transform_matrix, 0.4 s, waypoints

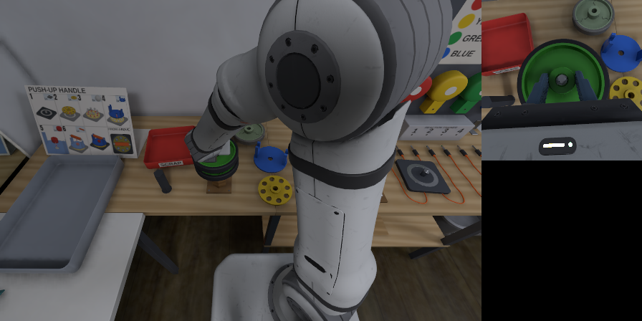R 477 235 215, 63 1 -77, 1 -100 0, 43. Base. Camera 0 150 742, 63 0 -78, -1 -100 0
matrix: 0.773 0.009 0.635 0.477 0.007 -1.000 0.006 0.235 0.635 0.000 -0.773 0.215; gripper: 0.043
base: 0.000 0.000 0.000

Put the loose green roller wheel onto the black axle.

matrix: 0.778 0.016 0.628 0.476 0.011 -1.000 0.011 0.235 0.628 -0.002 -0.778 0.214; gripper: 0.060
